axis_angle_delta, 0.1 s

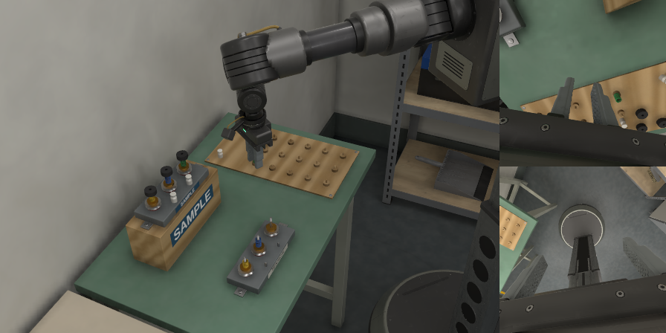R 306 -82 478, 0 0 -100, 0 -100 0, 110. L 278 571 109, 0 0 -100, 99 15 0, 26. Base. Camera -889 1000 1125, 72 -26 -64, -37 -93 -5

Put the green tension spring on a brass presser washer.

right position: 0.0 0.0 0.0
left position: 5.5 -2.2 -0.7; rotation: 0.32 -0.44 -0.84 0.1
base: 0.0 0.0 0.0
